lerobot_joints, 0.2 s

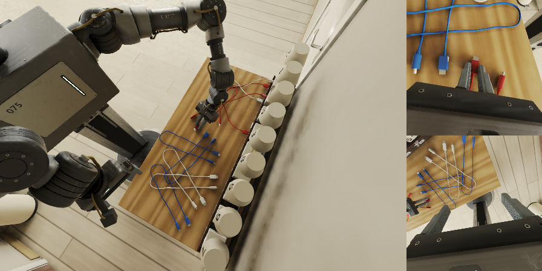R joints 124 6 -101 102 -75 32 -172, 456 -31 1210, 0 0 -100, 0 -100 0, 110. L joints 73 67 -114 103 -36 20 -155, 374 344 866, -8 -61 -79, -99 13 1, 16. Torso joints 825. Camera 668 110 1728, -26 23 -94, 74 67 -4
{"right_j1.pos": 124.3, "right_j2.pos": 5.5, "right_j3.pos": -101.2, "right_j4.pos": 102.2, "right_j5.pos": -74.8, "right_j6.pos": 31.7, "right_j7.pos": -172.4, "right_grip.pos": 100, "left_j1.pos": 73.4, "left_j2.pos": 67.3, "left_j3.pos": -114.5, "left_j4.pos": 102.7, "left_j5.pos": -36.5, "left_j6.pos": 20.4, "left_j7.pos": -154.6, "left_grip.pos": 14, "t1.pos": 825.4}

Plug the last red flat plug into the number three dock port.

{"right_j1.pos": 124.3, "right_j2.pos": 5.6, "right_j3.pos": -101.2, "right_j4.pos": 102.2, "right_j5.pos": -74.8, "right_j6.pos": 31.7, "right_j7.pos": -172.4, "right_grip.pos": 100, "left_j1.pos": 74.0, "left_j2.pos": 67.8, "left_j3.pos": -114.3, "left_j4.pos": 103.4, "left_j5.pos": -37.1, "left_j6.pos": 20.4, "left_j7.pos": -154.3, "left_grip.pos": 0, "t1.pos": 825.5}
